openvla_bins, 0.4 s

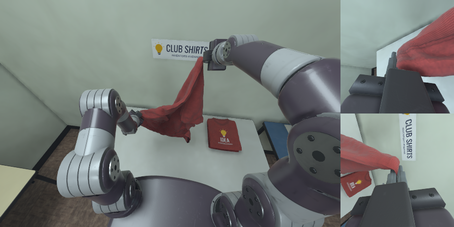R 155 -228 529, -9 -31 95, -1 -95 -31, 6. L -211 1 820, -7 -29 95, 69 67 26, 8. Base. Camera 1089, 0 -64 -77

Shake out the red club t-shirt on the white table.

150 163 141 114 134 131 11 89 98 88 109 105 152 16 128 128 128
